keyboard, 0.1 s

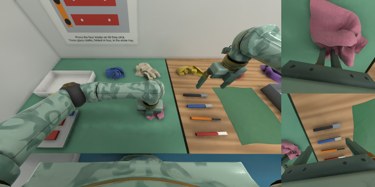R 339 350 290, 0 100 0, 100 0 0, 110. L 40 478 201, 0 100 0, 100 0 -9, 17. Base. Head 0 55. Camera 1292, 0 82 57, 100 0 0

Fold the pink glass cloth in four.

L> a1 f1 x3
